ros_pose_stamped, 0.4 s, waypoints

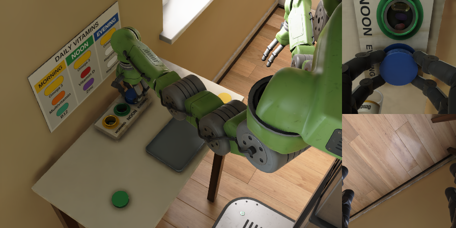R 269 -550 -8, 0 0 -100, 57 82 0, 126, tips 18 -74 147, 18 74 147, -18 74 147, -18 -74 147. L 631 -26 49, 0 0 -100, 100 -1 0, 33, tips 19 24 146, 18 -25 146, -18 -25 146, -18 24 146. Base. Camera 17 667 1144, 33 -50 -80, -84 -54 0
right_pose: {position: {x: 0.2692, y: -0.5500, z: -0.0077}, orientation: {x: -0.301, y: -0.954, z: -0.001, w: 0.002}}
right_gripper: {position: 0.1261}
right_thumb: {thumb_x: 0.0184, thumb_y: -0.0739, thumb_z: 0.1467}
right_index: {index_x: 0.0184, index_y: 0.0737, index_z: 0.1467}
right_middle: {middle_x: -0.0184, middle_y: 0.0737, middle_z: 0.1467}
right_ring: {ring_x: -0.0184, ring_y: -0.0737, ring_z: 0.1467}
left_pose: {position: {x: 0.6308, y: -0.0264, z: 0.0491}, orientation: {x: 0.711, y: 0.703, z: 0.000, w: 0.001}}
left_gripper: {position: 0.0333}
left_thumb: {thumb_x: 0.0187, thumb_y: 0.0245, thumb_z: 0.1462}
left_index: {index_x: 0.0184, index_y: -0.0248, index_z: 0.1461}
left_middle: {middle_x: -0.0184, middle_y: -0.0253, middle_z: 0.1459}
left_ring: {ring_x: -0.0184, ring_y: 0.0242, ring_z: 0.1463}
base: {forward: 0.0000, left: 0.0000, turn_left: 0.000}

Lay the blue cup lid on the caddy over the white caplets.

right_pose: {position: {x: 0.2692, y: -0.5501, z: -0.0078}, orientation: {x: -0.301, y: -0.954, z: -0.001, w: 0.002}}
right_ring: {ring_x: -0.0184, ring_y: -0.0736, ring_z: 0.1467}
left_pose: {position: {x: 0.6311, y: -0.0266, z: 0.0415}, orientation: {x: 0.711, y: 0.703, z: 0.000, w: 0.002}}
left_gripper: {position: 0.0182}
left_thumb: {thumb_x: 0.0184, thumb_y: 0.0162, thumb_z: 0.1440}
left_index: {index_x: 0.0184, index_y: -0.0135, index_z: 0.1430}
left_middle: {middle_x: -0.0184, middle_y: -0.0141, middle_z: 0.1429}
left_ring: {ring_x: -0.0184, ring_y: 0.0129, ring_z: 0.1432}
base: {forward: 0.0001, left: 0.0000, turn_left: 0.000}
